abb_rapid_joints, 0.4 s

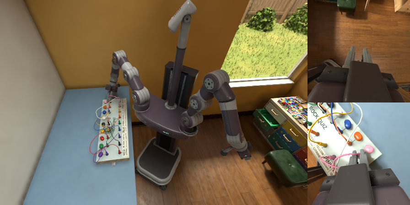R joints 113 50 4 100 -140 -55 26, 31 -552 88, 61 10 -78, 16 -99 0, 11. L joints 62 6 -5 141 113 -35 -66, 111 529 282, -30 55 -78, 87 50 1, 25. Torso joints 666. Base. Camera 712 248 1043, -63 -32 -70, -50 87 5
T_ROB_R: MoveAbsJ [113.2,50.4,4.3,100.1,-140.4,-55.3,25.9], vmax, fine, tool0;
T_ROB_R: g_MoveTo 11.2;
T_ROB_L: MoveAbsJ [61.6,6.0,-5.3,140.6,113.4,-34.8,-65.9], vmax, fine, tool0;
T_ROB_L: g_MoveTo 24.8;
Set_torso [666.2];
Set_base [0.0,0.0,0.0];

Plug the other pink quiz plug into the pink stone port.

T_ROB_R: MoveAbsJ [113.5,52.5,4.9,98.7,-139.6,-54.9,24.5], vmax, fine, tool0;
T_ROB_R: g_MoveTo 0.0;
